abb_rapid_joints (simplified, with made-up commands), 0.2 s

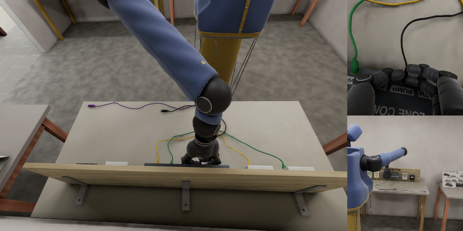R joints 101 23 -117 82 -63 6 45, 922 -125 922, 14 2 -99, -26 97 -2, 3, tips 0 -13 159, 15 12 159, -15 12 161. Torso joints 739. Camera 1125 -166 1570, -55 -13 -83, -14 99 -6
MoveAbsJ [100.6,23.2,-117.3,82.2,-63.4,6.0,44.7], v10, fine, tool0;
g_MoveTo 2.6;
Set_thumb [0.0,-13.3,159.0];
Set_index [15.2,12.0,158.7];
Set_middle [-15.2,11.6,161.1];
Set_torso [739.0];

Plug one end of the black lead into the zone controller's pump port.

g_MoveTo 0.0;
Set_thumb [0.0,-16.3,157.0];
Set_index [15.2,16.0,158.7];
Set_middle [-15.2,14.6,158.1];
